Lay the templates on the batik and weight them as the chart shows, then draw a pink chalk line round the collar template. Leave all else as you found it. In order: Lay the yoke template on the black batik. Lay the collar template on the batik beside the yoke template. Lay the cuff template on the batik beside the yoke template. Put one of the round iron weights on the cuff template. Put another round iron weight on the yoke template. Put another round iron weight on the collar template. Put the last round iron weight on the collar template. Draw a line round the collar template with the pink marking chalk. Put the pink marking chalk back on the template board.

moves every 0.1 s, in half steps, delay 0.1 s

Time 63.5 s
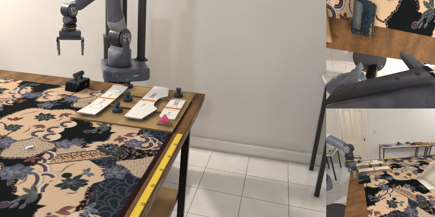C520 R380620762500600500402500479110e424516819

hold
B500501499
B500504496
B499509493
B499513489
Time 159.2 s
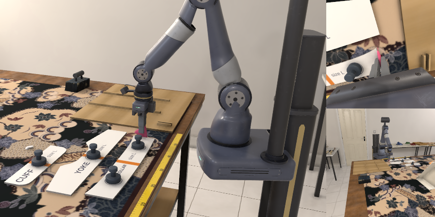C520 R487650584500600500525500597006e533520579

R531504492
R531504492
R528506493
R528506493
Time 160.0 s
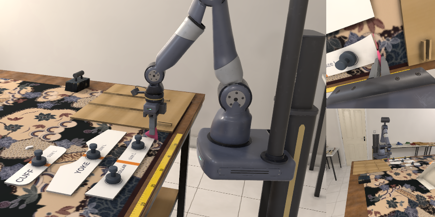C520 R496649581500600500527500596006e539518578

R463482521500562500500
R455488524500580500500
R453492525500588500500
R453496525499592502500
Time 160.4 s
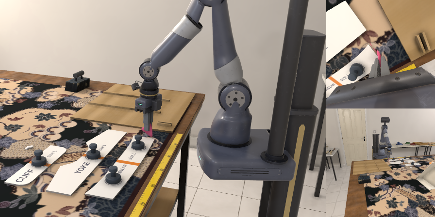C520 R488647585501600500567499574006e536519580

R453502524499590502500
R456508520500586500500
R462512516500578500500
R477512511500552500500
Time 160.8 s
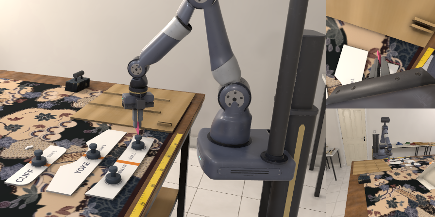C520 R477648590501600500599499512006e528522582

R490512505500526500500
R497510501
R500508500501502503500
R502504490
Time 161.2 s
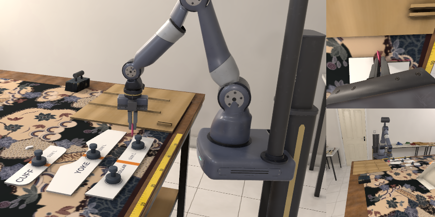C520 R476650590501600500600499500006e526523583

R500504481
R501504475
R501504473498502499500
R501504473498504499500
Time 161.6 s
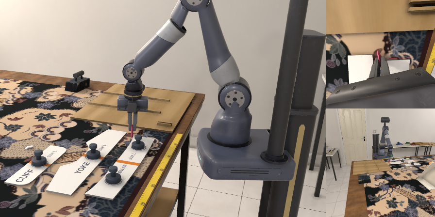C520 R476650587500600501600500499006e526523581

R499504472500508500500
R499504472500508500500
R499504472500508500500
R499504474498508499500
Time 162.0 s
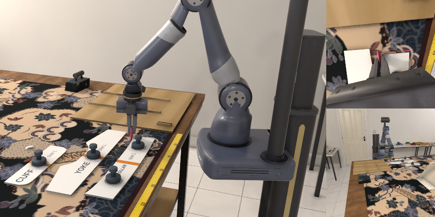C520 R476650581500600501600500493006e526523578

R499504474498508499500
R499504474499508502500
R499504474499506502500
R500504483
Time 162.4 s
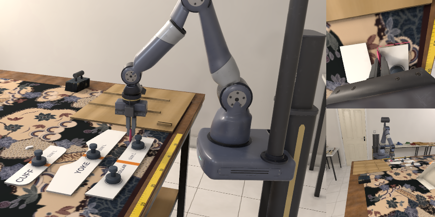C520 R475650576500600501599500488006e526523576

hold
hold
R498504489498502499500
R497504478500506500500
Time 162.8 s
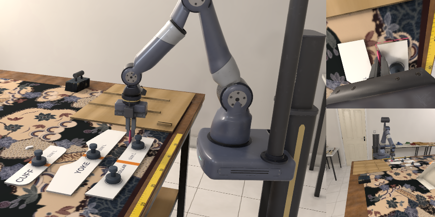C520 R475650575500600500599500487006e526523575

R497504473500506500500
R497504473498504499500
R497504473498504499500
R496504475500504500500
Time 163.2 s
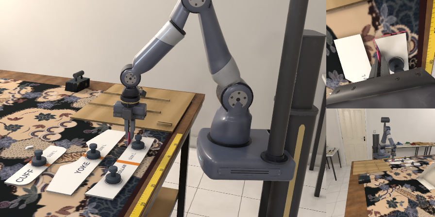C520 R475650569501600500598499482006e525524573

R496504475500504500500
R494504475500504500500
R495504473499504502500
R494504475497504501500
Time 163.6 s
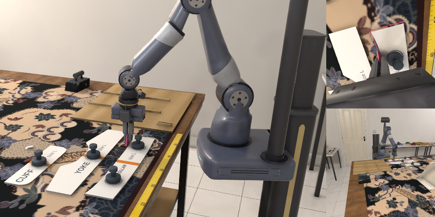C520 R473651563500600501598500479006e524524570

R496504475
R494504475500502500500
R494504475500502500500
R494504475500502500500
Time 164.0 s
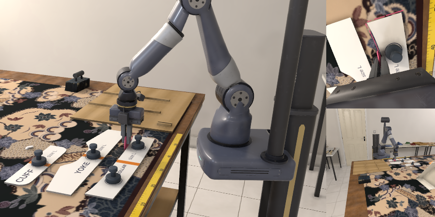C520 R473651559500600501597500477006e524525568

R494504475
R494504475498502499500
R494504476
R494504476
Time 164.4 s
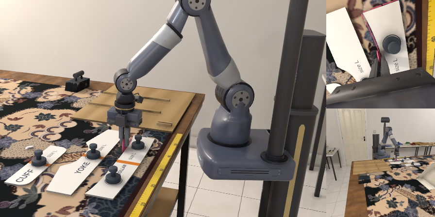C520 R471651554501600500597499476006e522525566

R494504475
R494504475500502500500
R494504475
R494504475
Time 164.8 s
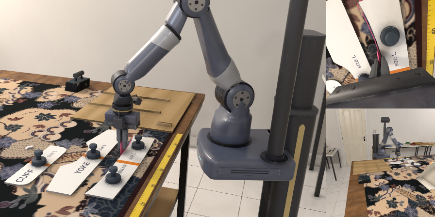C520 R470651548501600501597499475006e522526563

R494504476
R492504476
R492504476
R494504475
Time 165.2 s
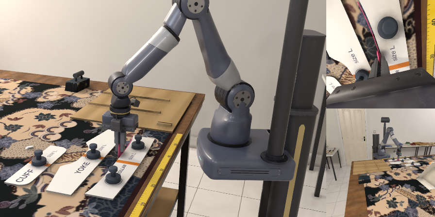C520 R468651543501600501597499475006e520527561

R494504475
R494504476
R494504476
R494504475
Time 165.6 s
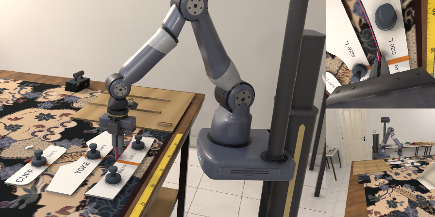C520 R467651538501600501597499475006e520529558

R492504474
R492504476
R494504476
R494504476
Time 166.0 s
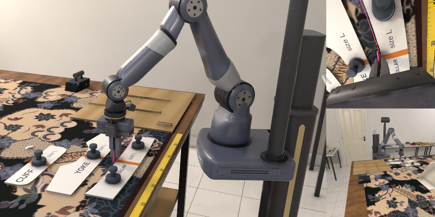C520 R466651532501600501597499475006e518530556

R494504476
R494504475
R494504475
R494504476
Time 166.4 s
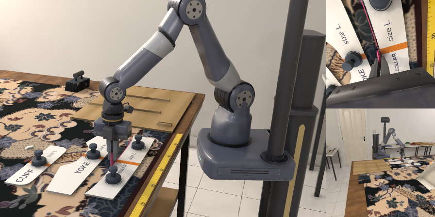C520 R465651528501600501597499475006e518531553

R494504476
R494504476
R494504476
R492504476499502502500
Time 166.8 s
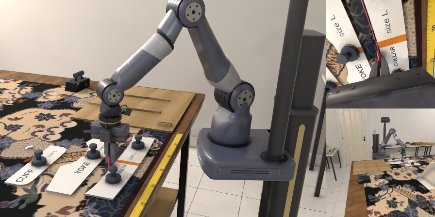C520 R463651522501600501597499475006e517533550

R494504475
R494504475
R494504476
R494504476
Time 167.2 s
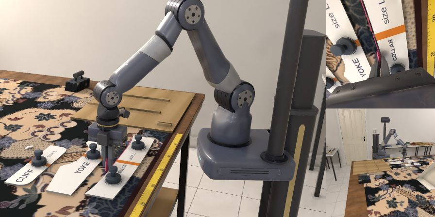C520 R462651517500600501597500474006e516534548

R492504476500502500500
R493504478
R497504486
hold
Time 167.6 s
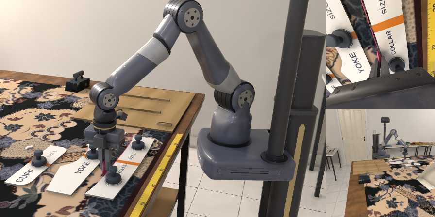C520 R461651513500600501596500473006e515536545

R500504500
hold
R500504500
R497504490498502499500
R494506481
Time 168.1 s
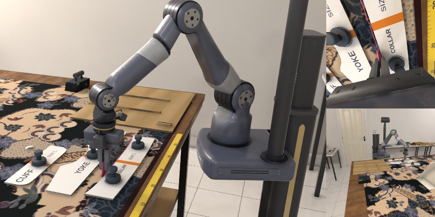C520 R460651512501600501596500472006e515536545

R492506476500502500500
R492506476499504502500
R492506476
R494506476500502500500
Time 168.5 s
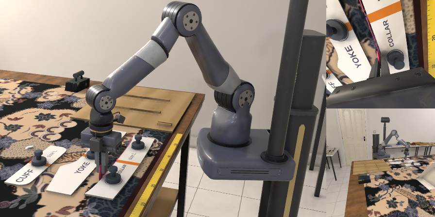C520 R459651506500600501595500470006e514538543

R492506476500504500500
R492506476
R492506476498504499500
R492506476498506499500
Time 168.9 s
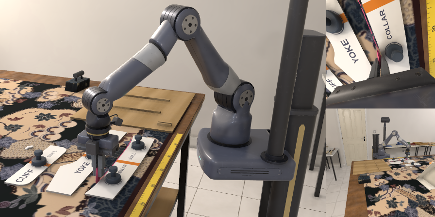C520 R457651501501600501594499467006e512541540

R491506478499506502500
R491506478499506502500
R492506476500506500500
R491506478500506500500
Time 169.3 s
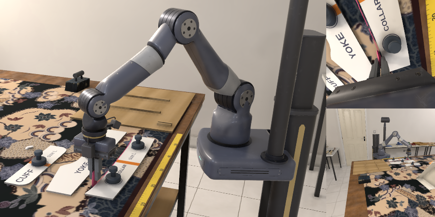C520 R456651497500600501593500464006e511543537

R489506477500506500500
R489506477498508499500
R489506477497508501500
R489506477499508502500
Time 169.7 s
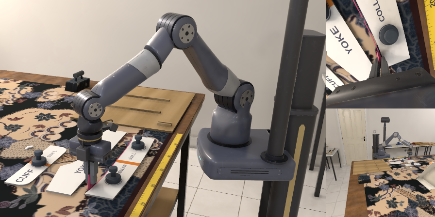C520 R453651492501600500591500459006e510546535

R489506477500508500500
R489506479500502500500
R487506489500466500500
R486506497497426501500
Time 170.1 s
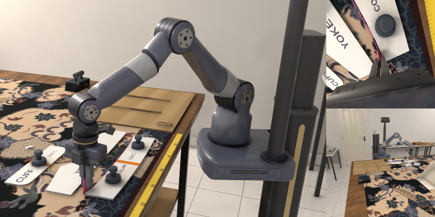C520 R451651488501600501593500464006e509549532

R485506501498406499500
R485506499500402500500
R489506496502402501500
R490506492499402502500
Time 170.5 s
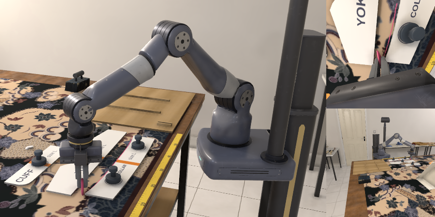C520 R448651486500600501591499542006e507551532

R493506491500404500500
R495506492500404500500
R497506490500404500500
R500506489500408500500
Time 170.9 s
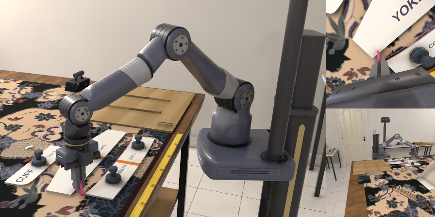C520 R447651484500600500550500587006e506553531

R509506493500440500500
R521506495500476500500
R529506496
R531506496
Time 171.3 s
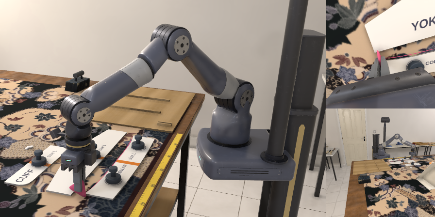C520 R449651482500600500525500597006e508552530

R529506496
R529506498
R529506498
R529506496
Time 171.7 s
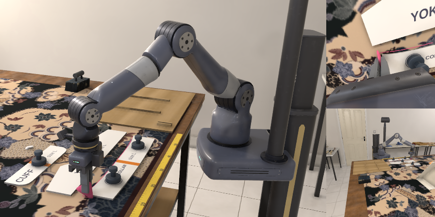C520 R455651481500600500525500597006e510550529

R529506496
R529506496
R529506498
R531506496
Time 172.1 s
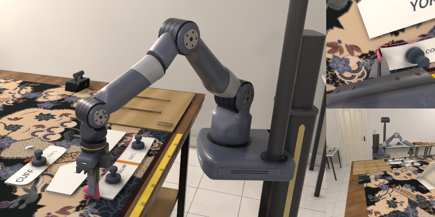C520 R460651479500600500525500597006e513548529

R531506496
R529506496
R529506498
R527506497501494498500
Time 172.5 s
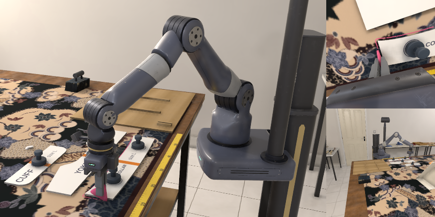C520 R464651478500600500525500597006e516546528

R520506492501458498500
R512506491501428498500
R506506496500446500500
R504506501500478500500
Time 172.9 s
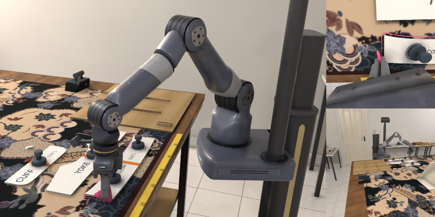C520 R467651476500600500491500600006e517546527

hold
hold
R507506498500458500500
R510506495500416500500
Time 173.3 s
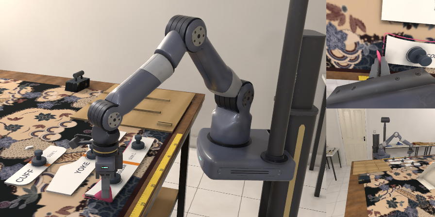C520 R467651476500600500478500597006e517546527

R513506494501400498500
R515506495501400498500
R516506497500398500500
R516506502500404500500
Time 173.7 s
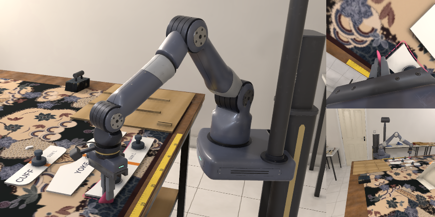C520 R469651474500600500418500557006e518546526

R514506514500440500500
R511506523
R511506529503496499500
R511506529503498499500
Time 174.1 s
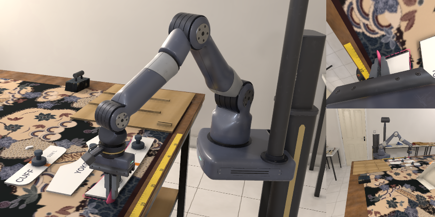C520 R472651476500600500406500533006e519543527

R511506529
R510506531
R510506531
R510506531503498499500
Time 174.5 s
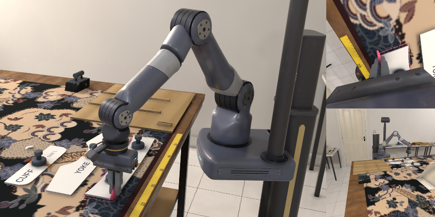C520 R473651482500600500406500533006e521541530

R511506529
R511506529
R511506529501498498500
R510506531
